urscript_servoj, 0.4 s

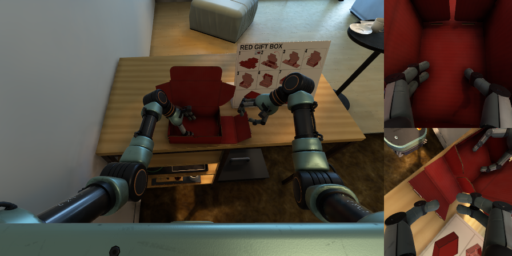R joints 25 15 82 44 -100 -55, 563 -227 929, 11 49 -87, 47 74 47, 29, tips 0 -24 129, 12 22 131, -12 22 131. L joints 29 -12 58 24 -82 1, 575 2 842, 5 -57 -82, -100 1 -7, 68, tips 0 41 145, 12 -44 147, -12 -46 146. Torso joints 784. Base. Head 0 57. Camera 120 -1 1532, 54 0 -84, 0 -100 0
servoj([0.4391, 0.2626, 1.4287, 0.7686, -1.7462, -0.9593]) # right
rq_move(197) # right
set_thumb([0.000, -0.024, 0.129]) # right
set_index([0.012, 0.022, 0.131]) # right
set_middle([-0.012, 0.022, 0.131]) # right
servoj([0.5144, -0.2008, 1.0127, 0.4237, -1.4293, 0.0175]) # left
rq_move(117) # left
set_thumb([0.000, 0.041, 0.145]) # left
set_index([0.012, -0.044, 0.147]) # left
set_middle([-0.012, -0.046, 0.146]) # left
set_torso([0.784])
set_base([0.000, 0.000, 0.0000])
set_head([-0.0017, 0.9987])

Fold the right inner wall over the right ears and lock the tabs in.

servoj([0.3278, 0.3187, 1.4721, 0.7375, -1.5493, -1.4838]) # right
servoj([0.5074, -0.1993, 0.9890, 0.4164, -1.4042, 0.0049]) # left
rq_move(109) # left
set_thumb([0.000, 0.044, 0.146]) # left
set_index([0.012, -0.043, 0.147]) # left
set_middle([-0.012, -0.046, 0.147]) # left
set_torso([0.783])
set_base([0.000, 0.000, 0.0001])
